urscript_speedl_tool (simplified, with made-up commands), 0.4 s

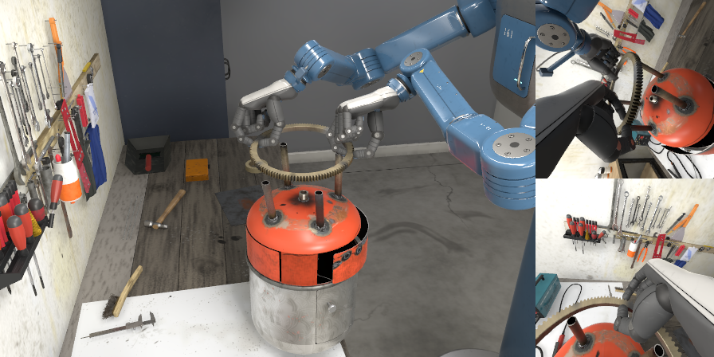R -51 593 1281, -16 93 -35, -96 -5 29, 5, tips 25 45 155, 26 80 157, 9 64 89, -15 61 79, -31 59 73. L 191 593 1202, -24 88 -42, 95 13 -27, 3, tips 26 -49 154, 28 -83 157, 9 -64 89, -14 -61 79, -31 -59 72. Camera 1218, -1 47 88, 100 3 0

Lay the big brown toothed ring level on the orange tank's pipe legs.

right: speedl(in_tool([-0.012, 0.001, 0.028, 0.00, 0.00, 0.00]), a=5)
right: rq_move(255)
right: set_thumb([0.000, 0.000, 0.000])
right: set_index([0.000, 0.000, 0.000])
right: set_middle([0.000, 0.000, 0.000])
right: set_ring([0.000, 0.000, 0.000])
right: set_little([0.000, 0.000, 0.000])
left: speedl(in_tool([0.014, 0.003, 0.025, 0.00, 0.00, 0.00]), a=5)
left: rq_move(255)
left: set_thumb([0.000, 0.000, 0.000])
left: set_index([0.000, 0.000, 0.000])
left: set_middle([0.000, 0.000, 0.000])
left: set_ring([0.000, 0.000, 0.000])
left: set_little([0.000, 0.000, 0.000])
